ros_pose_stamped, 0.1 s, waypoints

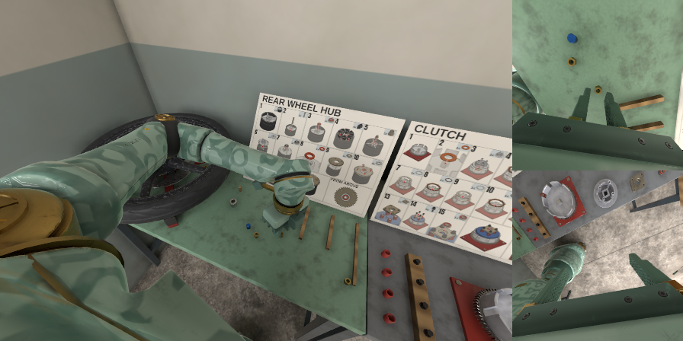R 313 -477 341, 1 1 -100, 1 -100 -1, 110. L 406 137 38, -1 0 -100, 95 -30 -1, 27. Base. Head 35 45. Camera 151 46 530, 58 41 -71, 57 -82 0
right_pose: {position: {x: 0.3133, y: -0.4769, z: 0.3411}, orientation: {x: -1.000, y: -0.003, z: -0.005, w: 0.003}}
right_gripper: {position: 0.1100}
left_pose: {position: {x: 0.4062, y: 0.1371, z: 0.0381}, orientation: {x: -0.806, y: -0.591, z: 0.003, w: 0.002}}
left_gripper: {position: 0.0266}
base: {forward: 0.0000, left: 0.0000, turn_left: 0.000}
head: {pan: 0.610, tilt: 0.785}

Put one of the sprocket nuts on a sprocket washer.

right_pose: {position: {x: 0.3130, y: -0.4767, z: 0.3412}, orientation: {x: -1.000, y: 0.000, z: -0.001, w: 0.000}}
left_pose: {position: {x: 0.4069, y: 0.1366, z: 0.0198}, orientation: {x: -0.802, y: -0.598, z: 0.002, w: 0.002}}
base: {forward: 0.0000, left: -0.0003, turn_left: 0.000}
head: {pan: 0.607, tilt: 0.786}
